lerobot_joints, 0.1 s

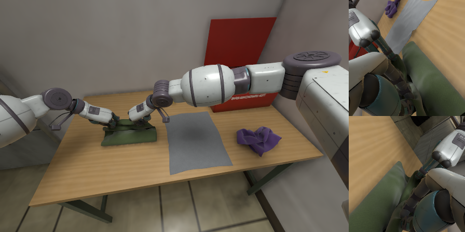R joints 112 35 -105 106 68 -34 -14, 710 47 897, 38 -2 -92, 5 100 0, 0, tips 21 52 151, 30 68 154, 6 67 153. L joints 98 58 -85 100 103 -48 -74, 729 214 895, 37 -1 -93, 14 99 4, 0, tips 22 -52 151, 31 -69 154, 6 -68 154. Torso joints 460. Base. Head -12 45. Camera 205 -17 1421, 69 -15 -71, -21 -98 0
{"right_j1.pos": 111.6, "right_j2.pos": 35.2, "right_j3.pos": -104.6, "right_j4.pos": 106.0, "right_j5.pos": 68.0, "right_j6.pos": -33.8, "right_j7.pos": -13.8, "right_grip.pos": 0, "right_thumb_x.pos": 21.1, "right_thumb_y.pos": 51.9, "right_thumb_z.pos": 151.4, "right_index_x.pos": 29.6, "right_index_y.pos": 68.4, "right_index_z.pos": 154.4, "right_middle_x.pos": 5.8, "right_middle_y.pos": 66.5, "right_middle_z.pos": 153.2, "left_j1.pos": 98.0, "left_j2.pos": 58.1, "left_j3.pos": -85.3, "left_j4.pos": 100.4, "left_j5.pos": 102.9, "left_j6.pos": -47.9, "left_j7.pos": -73.7, "left_grip.pos": 0, "left_thumb_x.pos": 21.6, "left_thumb_y.pos": -51.5, "left_thumb_z.pos": 151.0, "left_index_x.pos": 30.8, "left_index_y.pos": -68.5, "left_index_z.pos": 153.8, "left_middle_x.pos": 5.6, "left_middle_y.pos": -68.0, "left_middle_z.pos": 154.0, "t1.pos": 460.4, "forward.pos": 0.0, "left.pos": 0.0, "turn_left.pos": 0.0, "pan.pos": -12.1, "tilt.pos": 45.0}

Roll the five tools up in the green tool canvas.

{"right_j1.pos": 108.2, "right_j2.pos": 36.8, "right_j3.pos": -103.2, "right_j4.pos": 111.4, "right_j5.pos": 52.7, "right_j6.pos": -35.9, "right_j7.pos": -3.3, "right_grip.pos": 0, "right_thumb_x.pos": 24.4, "right_thumb_y.pos": 75.1, "right_thumb_z.pos": 141.5, "right_index_x.pos": 28.9, "right_index_y.pos": 49.0, "right_index_z.pos": 146.2, "right_middle_x.pos": 6.4, "right_middle_y.pos": 59.4, "right_middle_z.pos": 149.7, "left_j1.pos": 96.2, "left_j2.pos": 61.9, "left_j3.pos": -86.1, "left_j4.pos": 106.4, "left_j5.pos": 98.0, "left_j6.pos": -42.2, "left_j7.pos": -71.8, "left_grip.pos": 0, "left_thumb_x.pos": 24.8, "left_thumb_y.pos": -74.1, "left_thumb_z.pos": 141.1, "left_index_x.pos": 29.3, "left_index_y.pos": -51.4, "left_index_z.pos": 146.5, "left_middle_x.pos": 6.0, "left_middle_y.pos": -60.4, "left_middle_z.pos": 149.7, "t1.pos": 460.6, "forward.pos": 0.0, "left.pos": 0.0, "turn_left.pos": 0.0, "pan.pos": -12.2, "tilt.pos": 45.0}
